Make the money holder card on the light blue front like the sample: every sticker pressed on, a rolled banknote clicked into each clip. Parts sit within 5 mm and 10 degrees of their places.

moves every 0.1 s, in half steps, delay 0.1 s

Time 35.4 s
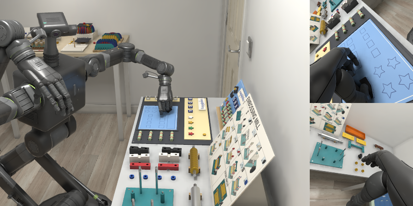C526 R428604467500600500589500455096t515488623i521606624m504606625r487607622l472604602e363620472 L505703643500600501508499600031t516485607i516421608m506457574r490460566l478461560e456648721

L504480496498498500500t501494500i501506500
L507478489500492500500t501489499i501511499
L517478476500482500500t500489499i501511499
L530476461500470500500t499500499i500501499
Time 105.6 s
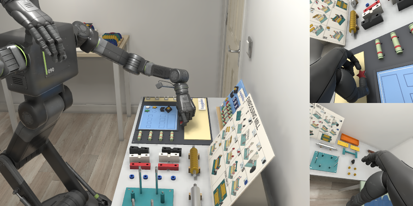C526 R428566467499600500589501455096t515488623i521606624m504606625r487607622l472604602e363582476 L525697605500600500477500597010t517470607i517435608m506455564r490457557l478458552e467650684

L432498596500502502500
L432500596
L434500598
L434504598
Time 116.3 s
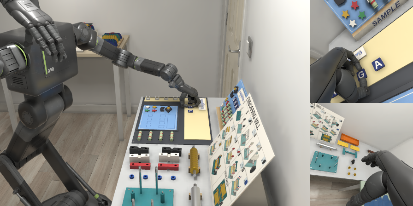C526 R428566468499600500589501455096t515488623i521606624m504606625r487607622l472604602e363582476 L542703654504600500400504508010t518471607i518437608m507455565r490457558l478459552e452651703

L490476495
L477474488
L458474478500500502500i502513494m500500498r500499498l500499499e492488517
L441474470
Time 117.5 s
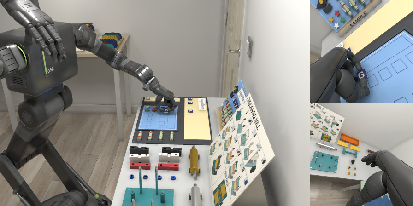C526 R428566467499600500589501455096t515488623i521606624m504606625r487607622l472604602e363582476 L509700636501600500400501508010t517471607i518437609m507455562r490457556l478458551e444654707

L485506490
hold
L500500500
hold
hold
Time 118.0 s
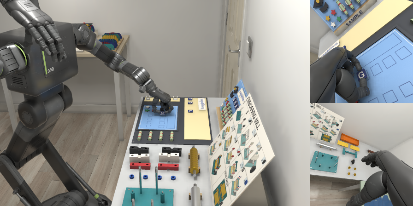C526 R428566467499600500589501455096t515488623i521606624m504606625r487607622l472604602e363582476 L506701634500600500400500508010t517471607i518437609m507455562r490457556l478458551e442656706

L500504504500500502500
L500510504
L500512504
L500510502
L500508502
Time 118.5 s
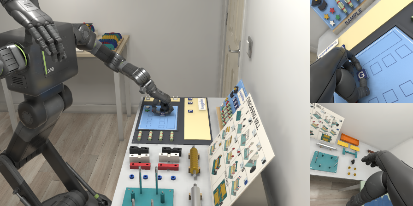C526 R428566467499600500589501455096t515488623i521606624m504606625r487607622l472604602e363582476 L506703634499600500400499508010t517471607i518437609m507455562r490457556l478458551e442657706

L500508500
hold
L502502500t501491496i502509496
Lt500497499i500503499
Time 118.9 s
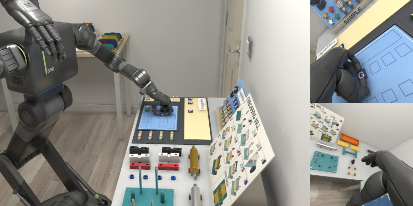C526 R427566467500600500589501455096t515488623i521606624m504606625r487607622l472604602e363582476 L506704634500600500400500508010t517471607i518437608m507455562r490457556l478458551e442657706

Lt500501500i500499500
L500502500i499498500
Lt500503500i500497500
Lt500503500i500497500
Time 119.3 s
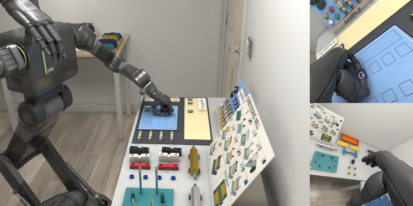C526 R427566467500600500589501455096t515488623i521606624m504606625r487607622l472604602e363582476 L506704634500600500400500508011t518472607i518437608m507455562r490457556l478458551e442657705

Lt499506500i499494500m500500502r500501501l500501501
Lt499503499m500501506r500501502l500500503
Lm500502507r500502506l500501504
Lt500499499i500499499m500501507r500501504l501502506
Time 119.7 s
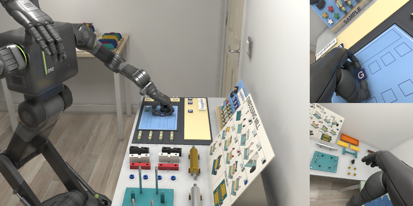C526 R428566467499600500589501455096t515488623i521606624m504606625r487607622l472604602e363582476 L506705634499600500400499508019t517477607i517431608m507456565r490458557l478458552e441657705

Lm500500506r500501507
L500492502r500501505l501501502
L502486502l500500502
L510484501m500500501
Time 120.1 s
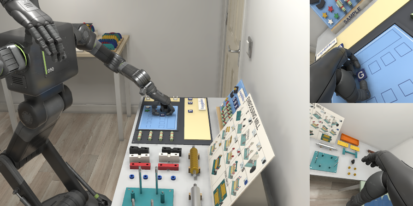C526 R428566467499600500589501455096t515488623i521606624m504606625r487607622l472604602e363582476 L506704634499600500400500508018t517476606i517430607m507457573r490460565l478460558e442657706

L520490500r500500501
L528498499
L528504499l501501501
L520506498
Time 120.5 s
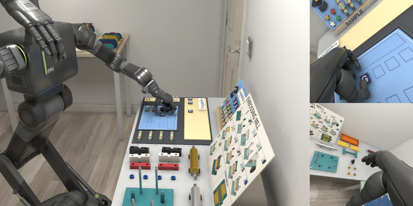C526 R427566467500600500589501455096t515488623i521606624m504606625r487607622l472604602e363582476 L509702634499600500400499508018t517476606i517430607m507457574r490460566l478460559e443657705

L508508499
L500512500
L498512502e502498502
hold
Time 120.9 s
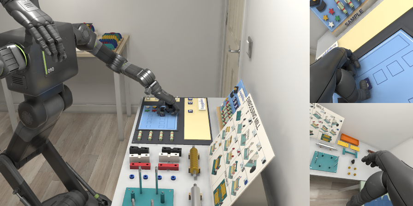C526 R427566467499600500589501455096t515488623i521606624m504606625r487607622l472604602e363582476 L512704634500600500400500508018t517476605i517430607m507457574r490460566l479461560e444657703

hold
Lt501501502
hold
L500508502
L500504502t501502502
L500498502t501502503
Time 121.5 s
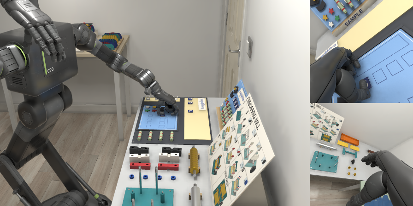C526 R427566467500600500589500455096t515488623i521606624m504606625r487607622l472604602e363582476 L512704634499600500400499508017t517475605i517430607m507457574r490460566l479461560e445657704

L500492502
L500486500
L504480504t500501501
L509476513t499500499
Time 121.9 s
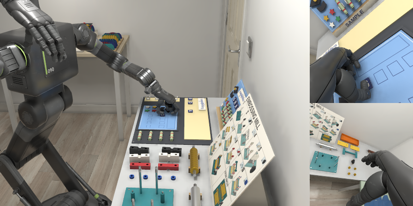C526 R428566467499600500589501455096t515488623i521606624m504606625r487607622l472604602e363582476 L512702634499600500400499508019t518477608i517430607m507457574r490460566l479461560e445656704

L519474530t499499498
L533474548500500498500
L548478565
L558488580500500498500
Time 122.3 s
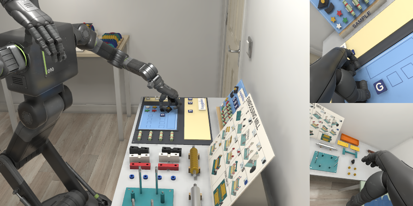C526 R428566467500600500589501455096t515488623i521606624m504606625r487607622l472604602e363582476 L518697642500600500400500508018t517476606i517430607m507457574r490460566l479461560e446650709

L565494589
L569498594500500496500
L569500594
L569502594500500496500
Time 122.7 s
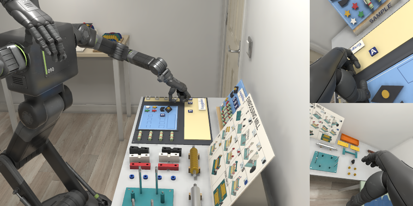C526 R428566468499600500589501455096t515488623i521606624m504606625r487607622l472604602e363582476 L529697658502600500400502508018t517476606i517430607m507457574r490460566l479461560e446644714

L563506587
L555510576498500496500
L540510558
L528508539
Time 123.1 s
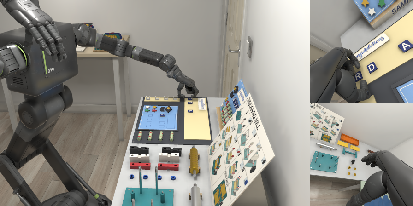C526 R428566468499600500589501455096t515488623i521606624m504606625r487607622l472604602e363582476 L542699676503600499400503508018t517476606i517430607m507457574r490460566l479461560e448639716

L516504522
hold
hold
hold
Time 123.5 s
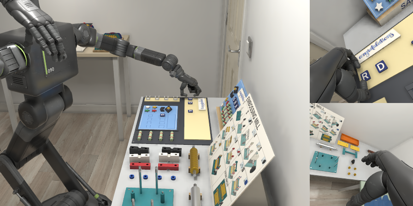C526 R428566468499600500589501455096t515488623i521606624m504606625r487607622l472604602e363582476 L544700679504600499400504508018t517476606i517430607m507457574r490460566l479461560e448639715

hold
L500508500
L500516500502500498500
L498518498
L498516498
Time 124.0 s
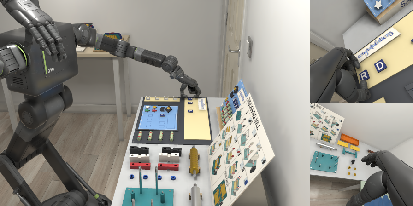C526 R428566468499600500589501455096t515488623i521606624m504606625r487607622l472604602e363582476 L544702679504600500400504509018t517476606i517430607m507457574r490460566l479461560e448640715

L498512500
L500508500
hold
hold
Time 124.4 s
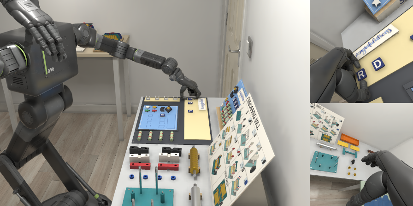C526 R428566468499600500589501455096t515488623i521606624m504606625r487607622l472604602e363582476 L544704678504600500400504508018t517476606i517430607m507457574r490460566l479461560e448641714

hold
Lt501495500i501505500
hold
hold
Li500505500
